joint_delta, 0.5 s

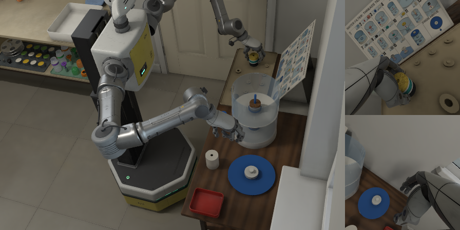R joints 72 87 -56 105 -100 68 -141, 608 -341 1100, 0 0 -100, 100 0 0, 66, tips 12 10 134, 26 92 136, 7 91 135, -11 44 71. L joints 67 84 -114 115 5 -32 107, 564 409 802, 2 0 -100, -100 0 -2, 42, tips 14 -20 134, 26 -79 135, 7 -78 135, -11 -46 60. Torso joints 700. Base. Camera 866 -1249 2382, -30 57 -76, 94 32 -13

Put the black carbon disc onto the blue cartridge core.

R500500500500500500500501t500500500i500500500m500500500r500500500 L482492510489485502510485t501489498i498506499m500504499r500501500 B500500500
